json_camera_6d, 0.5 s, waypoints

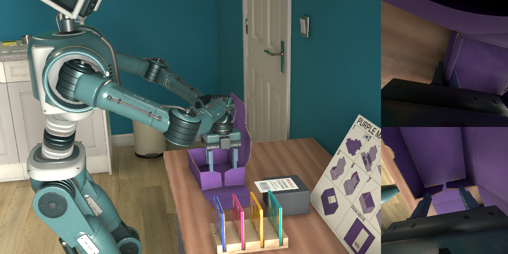R 104 128 1726, 4 94 33, 98 -9 16, 67. L 63 117 1939, 5 94 33, 21 31 -93, 10. Base. Camera 1520, -5 -95 -32
{"right": {"position": [0.104, 0.128, 1.726], "rotation": [-0.181, -0.322, 0.929, 0.983, -0.094, 0.159], "gripper": 0.067}, "left": {"position": [0.063, 0.117, 1.939], "rotation": [0.977, -0.113, 0.180, 0.207, 0.311, -0.928], "gripper": 0.010}, "base": [0.000, 0.000, 0.000]}

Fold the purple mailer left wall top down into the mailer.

{"right": {"position": [0.102, 0.146, 1.728], "rotation": [-0.181, -0.311, 0.933, 0.983, -0.075, 0.166], "gripper": 0.069}, "left": {"position": [0.062, 0.134, 1.944], "rotation": [0.978, -0.104, 0.183, 0.207, 0.311, -0.928], "gripper": 0.006}, "base": [0.000, 0.000, 0.000]}
